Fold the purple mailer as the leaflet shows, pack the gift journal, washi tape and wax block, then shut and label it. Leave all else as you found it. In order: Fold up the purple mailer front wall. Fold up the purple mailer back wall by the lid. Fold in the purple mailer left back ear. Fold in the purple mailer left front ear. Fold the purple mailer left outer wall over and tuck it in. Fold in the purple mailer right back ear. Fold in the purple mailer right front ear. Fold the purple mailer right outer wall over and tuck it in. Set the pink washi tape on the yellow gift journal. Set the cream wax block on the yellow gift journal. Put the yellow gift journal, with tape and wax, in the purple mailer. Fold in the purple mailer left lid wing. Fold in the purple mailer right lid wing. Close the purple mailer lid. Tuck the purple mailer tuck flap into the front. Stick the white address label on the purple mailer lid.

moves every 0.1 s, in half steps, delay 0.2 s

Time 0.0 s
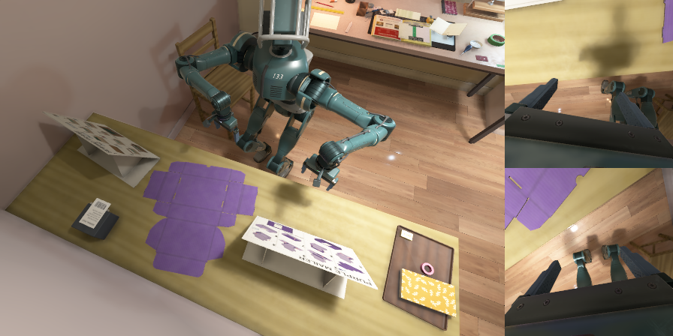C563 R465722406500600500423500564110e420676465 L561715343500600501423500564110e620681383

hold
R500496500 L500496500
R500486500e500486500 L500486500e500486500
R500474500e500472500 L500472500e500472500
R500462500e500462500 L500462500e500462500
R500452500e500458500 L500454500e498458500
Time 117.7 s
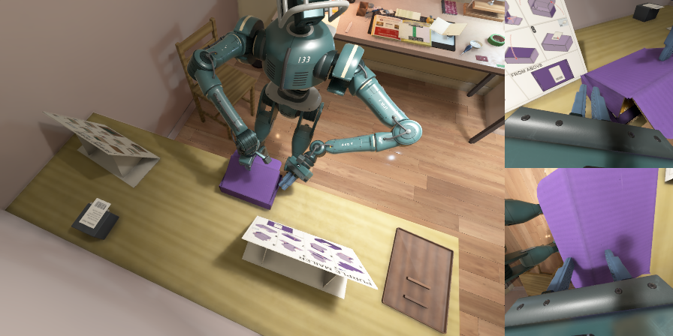C563 R494719367505599514465515408058e452635416 L525725337435553445450524583011e629665365

L465502468501526484500e444458481
Le496510497
Le520536503
L502504502502500500500e521540506
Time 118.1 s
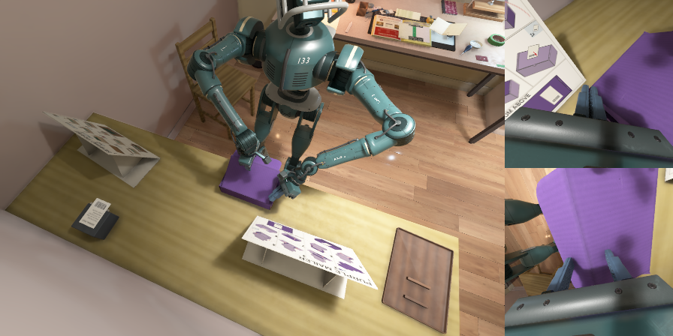C563 R493720367505599515465515408058e452635416 L514727326436569466478527594004e613649357

Re498508502 L500502500e521542508
Le519544509
L502498500e515540509
Le514544510
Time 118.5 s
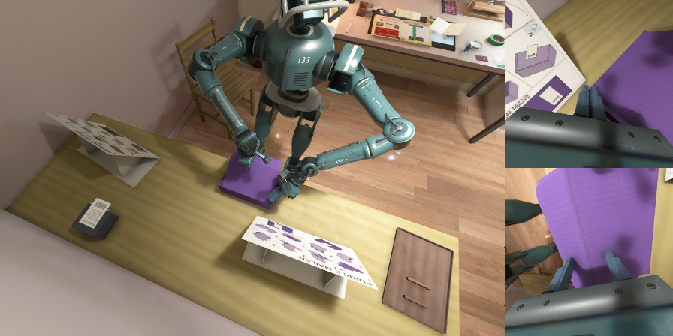C563 R493720367505599515465515408058e452635416 L515727327436569466479526594004e617658359

Le516546513
Le510542512
Le506540511
L500500498e506542513
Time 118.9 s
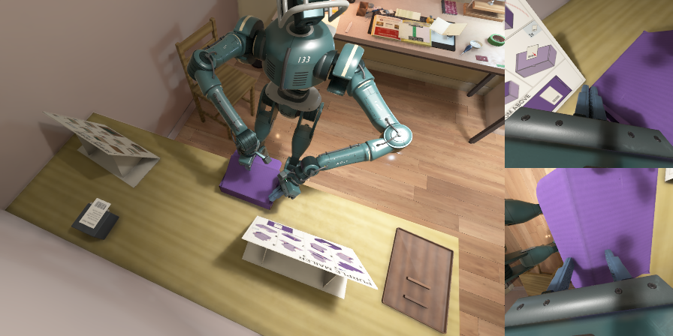C563 R493719367505599515464515408058e452635416 L515727327436569466479526594004e620667361

L500500498500500500495e506546515
L486508490501514492500e480526499
L463518476504536478500e439494474
L442526472509548469500e401486463
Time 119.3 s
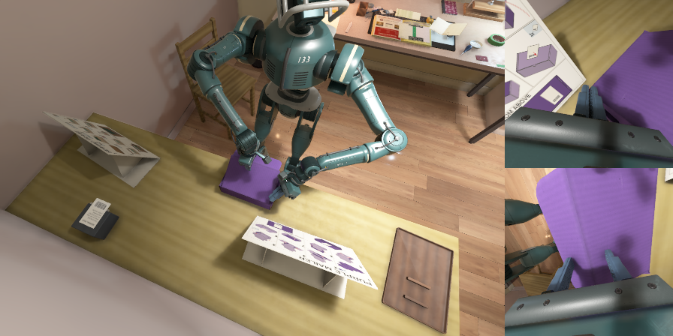C563 R493719367505599514464515408058e452635416 L515727327436569466479526594002e621677364

L430538484514550466500e368492466
L430546507520544463500
L440548522523536457500
L459540530518526462500
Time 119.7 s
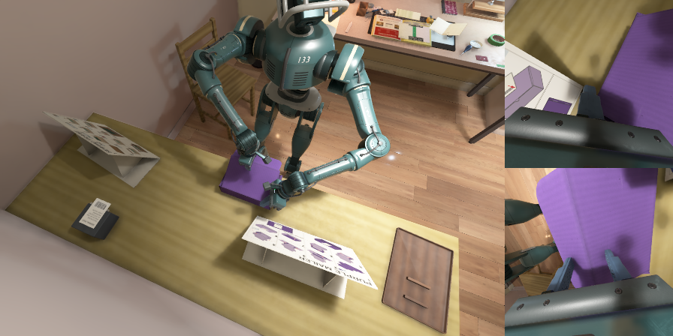C563 R493719367505599514465515408058e452635416 L503733322445583491515520597000e601676357

L485520530510512479500
L507504521
hold
L502502502
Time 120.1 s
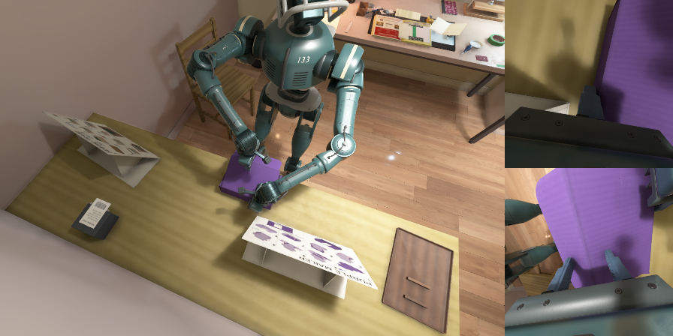C563 R493719367505599514465515408058e452635416 L494741328468594513537500593000e576676358

hold
hold
R500508500485500506500e499478508
R500512498470500511497e500460514
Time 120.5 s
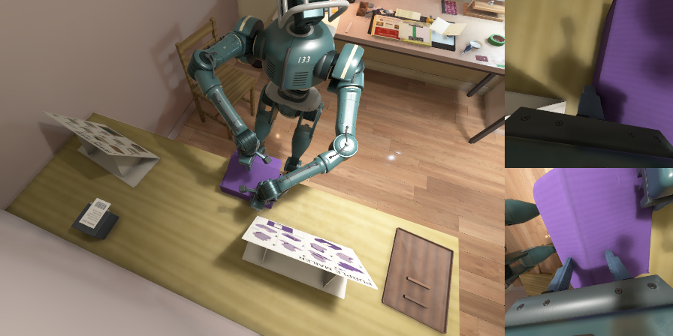C563 R493719367505599515465515408058e452635416 L495741329468594512536500593000e578676357

R499512496463500514500
R497510493463500514494e504468511
R495510493463500514500e499484508
R495510491463502514493e495496505
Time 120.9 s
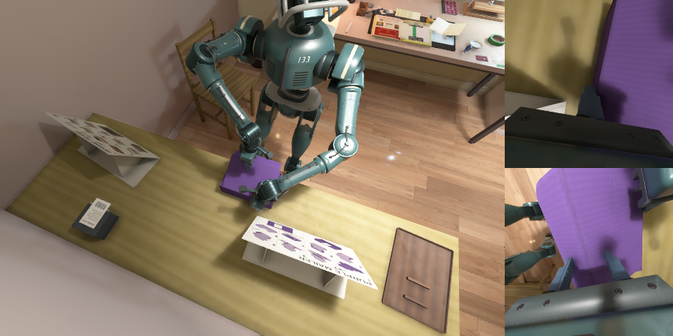C563 R493721367498600496464496407056e453629418 L495741329468594512536500593000e578676358

R495510491463500514500e500502500
R496508489463500514490e499510496
R496506487463500514491e503510492
R496506489465502513490e512512488
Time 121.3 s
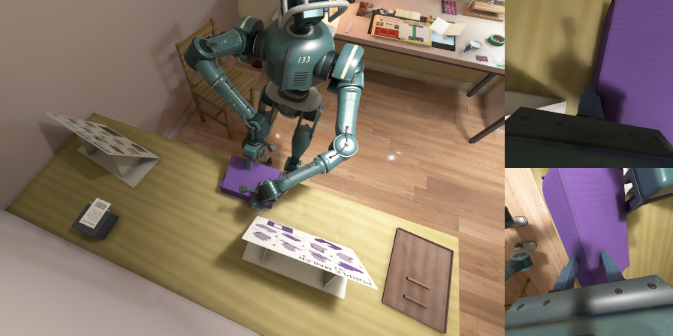C563 R493723366488594469466467412044e452626420 L495741329468594512536500593000e578676357

R497504491478502509500
L499500504
R497502493498500502500
R499504496498500502500
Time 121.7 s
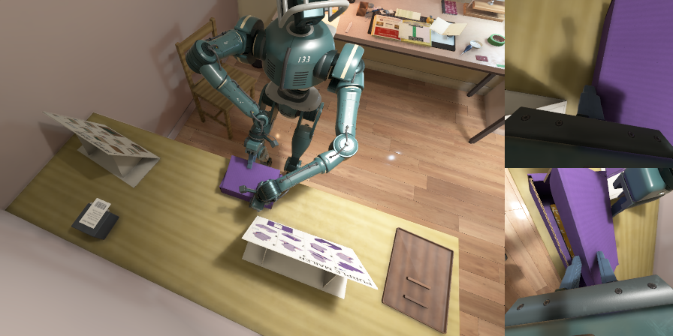C563 R492724365480583449470445422030e453628418 L495741329468594512536501593000e578676357

R498510498493502503500
R500516500489502506500
R500520502487500506500
R500520502487500504503e498538489
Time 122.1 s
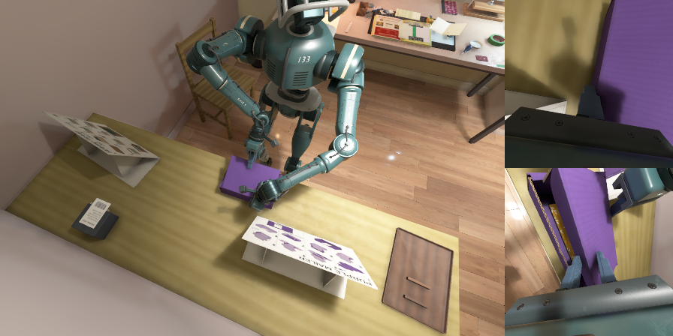C563 R493725365479582446471442424029e454629417 L495741329468594512536501593000e578676357

R500520502489502504500e493538491
R500518502491502503500e493536493
R498512500496502501497e497526495
R498506498
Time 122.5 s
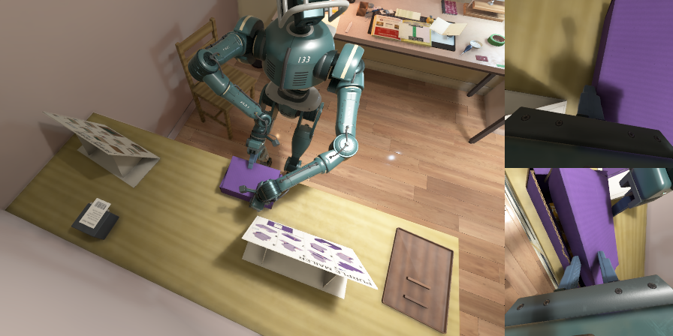C563 R493729366477576439473435429033e454635415 L495741329468594512536501593000e578676357

hold
hold
hold
hold
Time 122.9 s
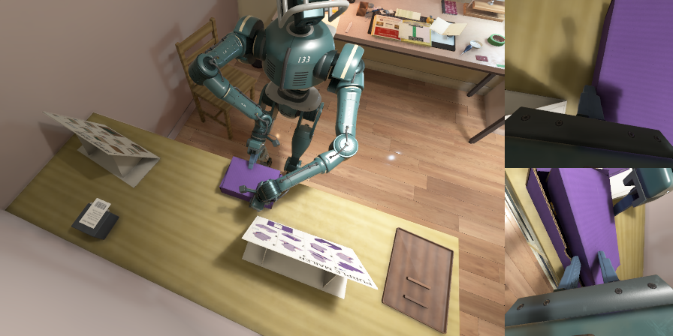C563 R493730367476574438473433431034e453638415 L495741329468594512536501593000e578676357

hold
hold
R500506502509500497511
R503510507515500494524
R503510509517502493500
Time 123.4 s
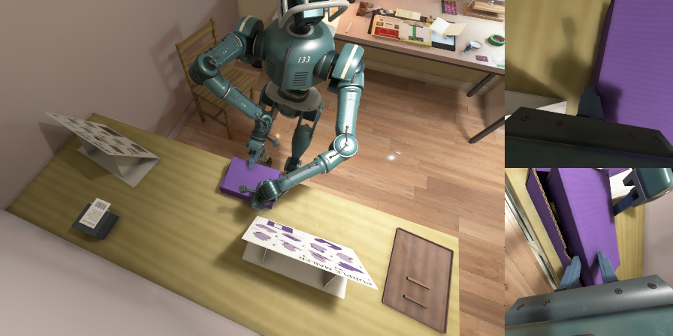C563 R493730367476575438473434430032e453638415 L495741329468594512536501593000e578676357

R502512511519502493521
R504520515524500492500
R506526515526500490500 L500500498
R506530513517500493500 L496500489
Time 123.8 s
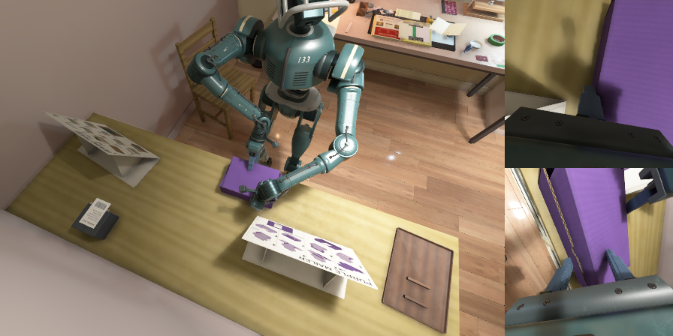C563 R494733369481584450470446421066e452637416 L495741329468594512536500593000e578676357

R503530509507500497500 L498498475498500500500
R501532504 L531482459484496499500
R500528502 L572466445467490501510
R500516500e496520497 L597462451461488502508e620464485
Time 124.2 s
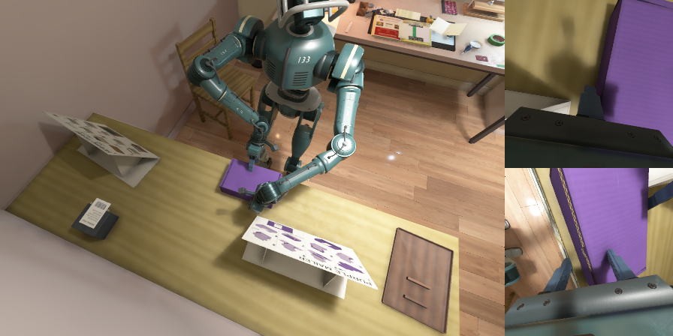C563 R495739371484590459468456416066e451640416 L495740325468594510536502593000e576676358

R500510502 L605466465461490502508
R502492502 L607470479464490500500
R498470502505504497500 L605472489465490500507
R482454501506524489500 L608470494465488500500
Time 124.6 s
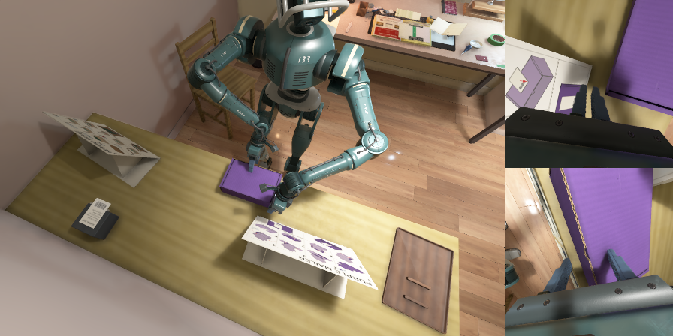C563 R495740371484589458468455417066e451643415 L517732316468592480528530591011e600669356

R465454502508544479493 L608470496465490500506
R456462495508554475500 L610474496464490500500
R456470487510554475488e463494528 L608474496465490500506
R452476482508554475500e469496525 L612472496466490498500
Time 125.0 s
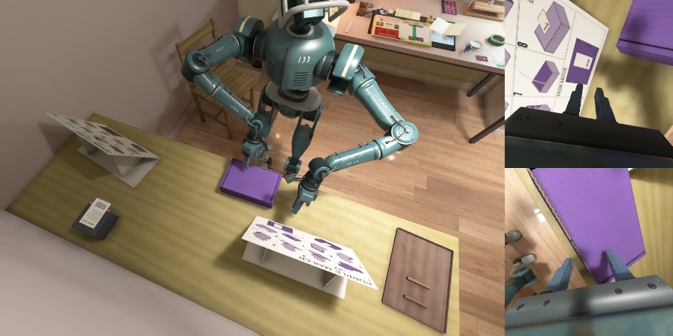C563 R490732372485593466445463425059e445639419 L541726315470583453520554582023e625665363

R451480478506556477492 L612472496466490498503
R451480476506556477500 L610472496465488500500
R450480473508556477492 L612470494464488500500
R452482474506554479500 L608470494464490500500
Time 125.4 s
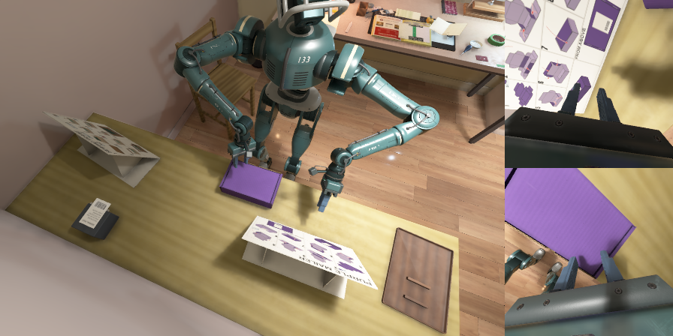C563 R480726368490597477413480455042e438638425 L566719314475567431514574566032e645663377

R452482474506554479495 L602472495468490499500
R452482474506556477500e486506514 L563482498480494499500
R454482474506554477500 L518494499
R450482471506556477500
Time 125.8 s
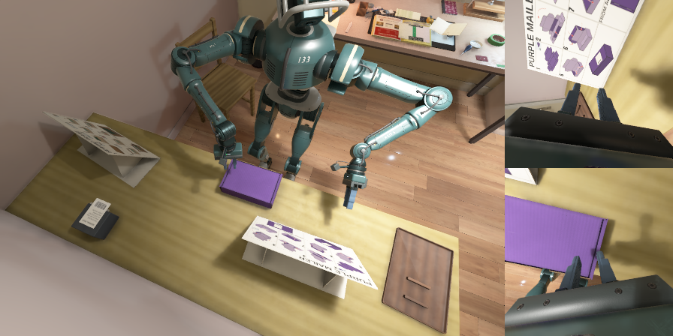C563 R469722362499599484400498495030e432641429 L589713314481548414510588547032e658657394

R456484474506552479500
R474488486504530488500
hold
R500500498
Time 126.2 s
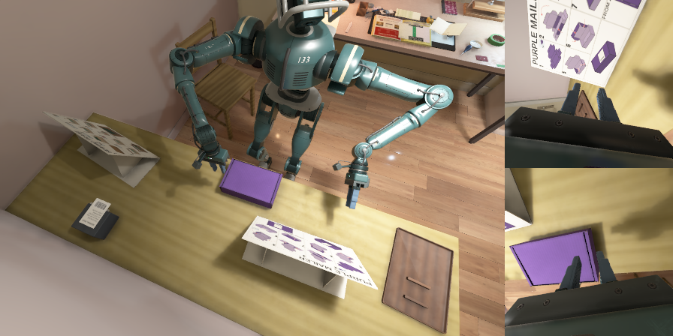C563 R459718356510599487407514534030e430644431 L589713313481547414510588546032e659656396

hold
R500500500498500500500
B502498495
R500500500500500500500 B505494485
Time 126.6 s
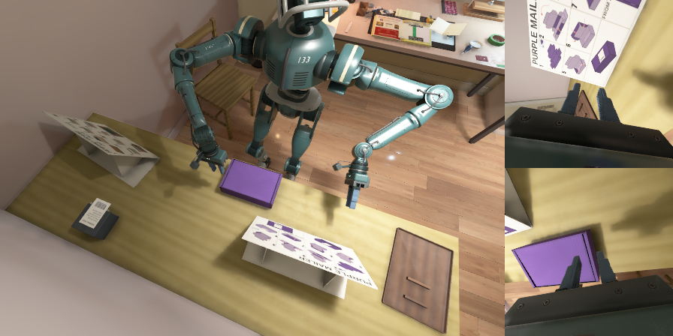C563 R459718356510599487407514535030e430644431 L590713313481547414510588546032e659656396

B509489474
B512485465
B515482457
B518478448
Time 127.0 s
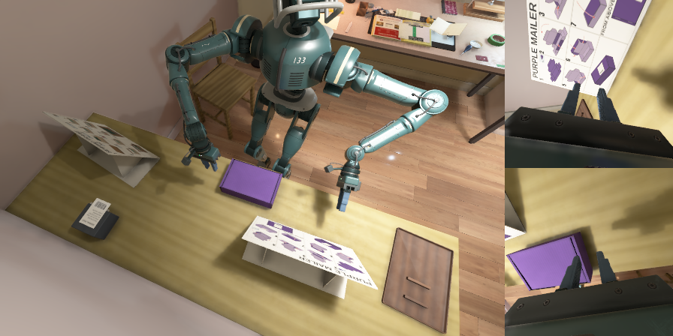C563 R448718360509599486410514540030e425644436 L577713310476547415513588545032e652656390

B520475440
B522472433
B523470429
B524468425
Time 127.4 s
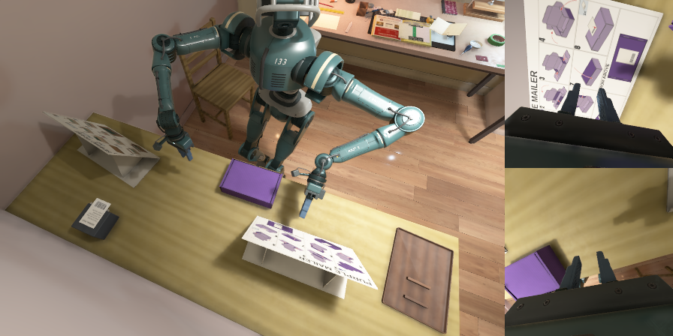C563 R419718375507599485418514555030e410644452 L536713304462547420520588543032e627656372

B525468423
B526467422
B525467423
B525468424
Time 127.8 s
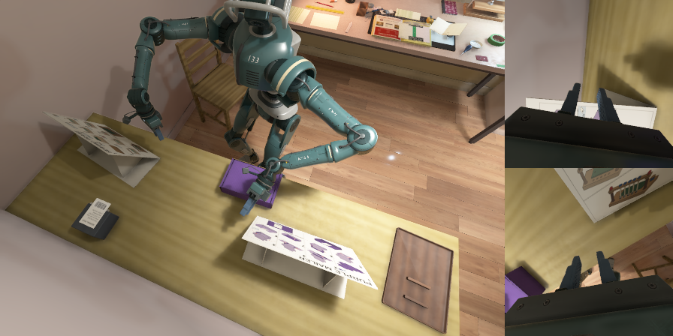C563 R383718404503599484433514573030e392644481 L481713308445547431530588537032e585656353

B524469427
B522471431
B520474438
B518477445
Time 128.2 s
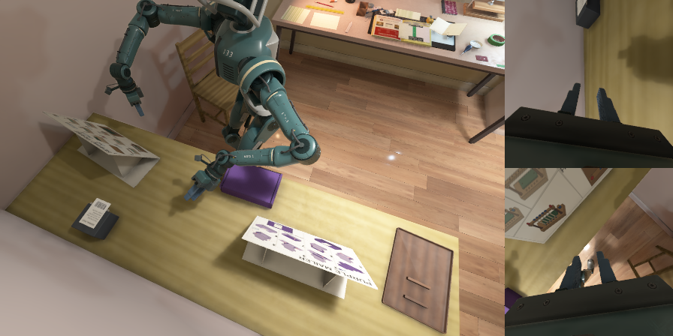C563 R355718441499599483451514586030e381644513 L428713324431547446537588529032e539656344

B516481453
B514484460
B510488471
B506492481
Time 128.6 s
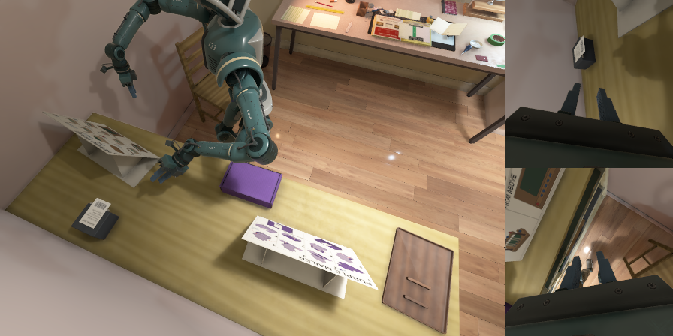C563 R340718470497599484466514593030e379644539 L394713343423547458542588522032e504656344

B503497491
hold
hold
hold
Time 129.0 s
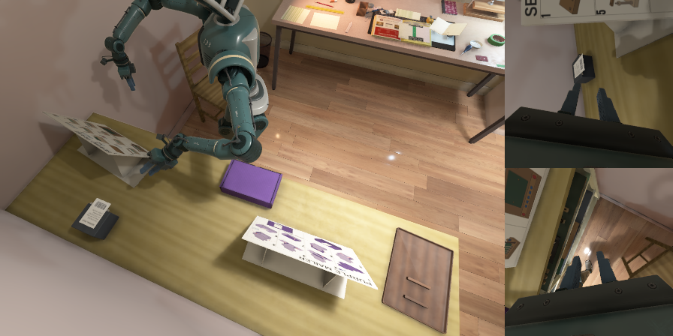C563 R337718479496599484471514595030e379644548 L384713350421547462543588520032e491656346

hold
hold
hold
L468508485
L434518469500498500500
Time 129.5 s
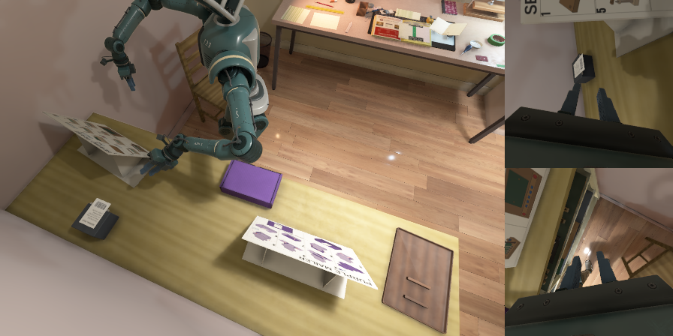C563 R337718479496599484471514595030e379644548 L384713350421547462543588520032e492656346

L421522463
L425520463
L427520464500498500500
L425520463
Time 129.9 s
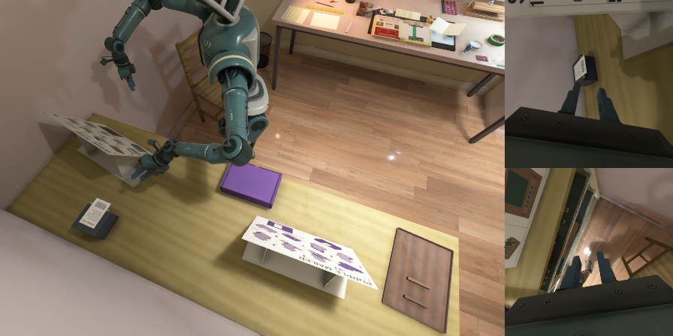C563 R337718479496599484471514595030e379644548 L373716344421547461542588521032e482660345

L425520463500498500500
L431518466
L457510481
hold
